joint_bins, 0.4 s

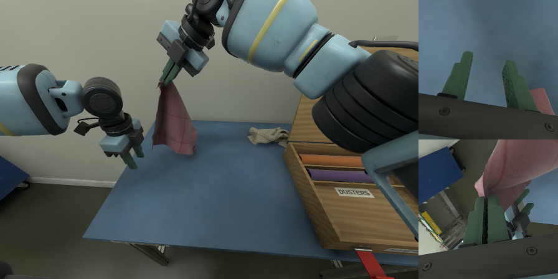R joints 134 -7 -75 44 -68 75 66, 596 162 314, 7 65 -76, -20 -73 -65, 2. L joints 144 52 -113 112 103 -82 -34, 471 261 107, -1 0 -100, 100 0 -1, 37. Torso joints 381. Base. Head 5 42. Camera 207 7 450, 74 6 -67, 9 -100 0

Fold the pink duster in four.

128 127 127 128 128 127 134 0 128 128 128 128 128 128 128 86 128 128 128 128 128 128
